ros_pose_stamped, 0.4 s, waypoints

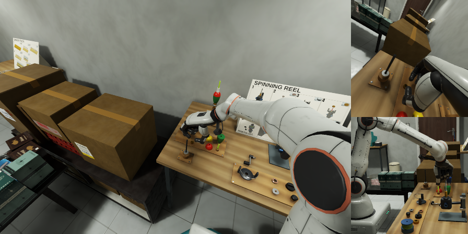R 500 293 29, -5 4 -100, 17 98 3, 9, tips 25 45 155, 25 89 156, 9 62 105, -14 57 94, -30 56 85. Camera 19 190 607, 70 29 -66, 39 -92 0
pose: {position: {x: 0.5001, y: 0.2930, z: 0.0285}, orientation: {x: -0.087, y: -0.996, z: -0.017, w: 0.024}}
gripper: {position: 0.0088}
thumb: {thumb_x: 0.0246, thumb_y: 0.0452, thumb_z: 0.1545}
index: {index_x: 0.0253, index_y: 0.0887, index_z: 0.1565}
middle: {middle_x: 0.0090, middle_y: 0.0620, middle_z: 0.1054}
ring: {ring_x: -0.0142, ring_y: 0.0572, ring_z: 0.0941}
little: {little_x: -0.0303, little_y: 0.0557, little_z: 0.0847}

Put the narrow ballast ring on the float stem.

pose: {position: {x: 0.4995, y: 0.2929, z: 0.0101}, orientation: {x: -0.087, y: -0.996, z: -0.017, w: 0.024}}
gripper: {position: 0.0089}
thumb: {thumb_x: 0.0246, thumb_y: 0.0451, thumb_z: 0.1546}
middle: {middle_x: 0.0090, middle_y: 0.0622, middle_z: 0.1056}
ring: {ring_x: -0.0143, ring_y: 0.0572, ring_z: 0.0942}
little: {little_x: -0.0295, little_y: 0.0559, little_z: 0.0851}
